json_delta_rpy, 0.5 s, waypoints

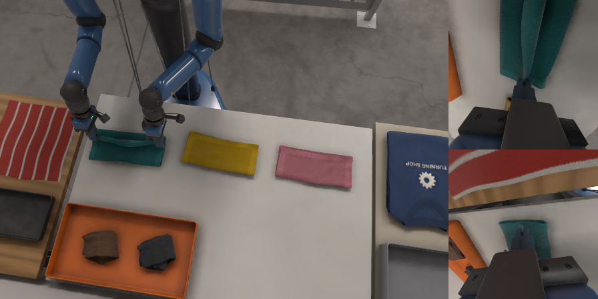R 436 -175 890, 32 0 -95, -95 0 -32, 4. L 428 78 890, 32 0 -95, -95 0 -32, 4. Base. Camera 797 390 2039, -31 -6 -95, -14 99 -1

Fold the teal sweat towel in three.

{"right": {"position": {"x": -17.4, "y": -1.2, "z": -21.5}, "rotation": {"roll": -0.1, "pitch": -1.6, "yaw": 0.0}, "grip": 0.00}, "left": {"position": {"x": -17.4, "y": 0.8, "z": -21.7}, "rotation": {"roll": -0.2, "pitch": -1.4, "yaw": 0.0}, "grip": 0.02}}
